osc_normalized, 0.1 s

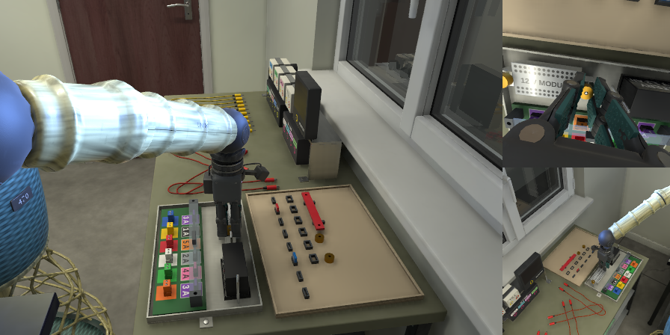R 633 73 53, 0 1 -100, 16 -99 -1, 16. Base. Camera 804 -603 620, -15 84 -51, 98 18 0

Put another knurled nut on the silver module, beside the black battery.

[0.000, 0.000, 0.000, -0.007, -0.003, -0.325, 1.00, 0.000, 0.000, 0.000]
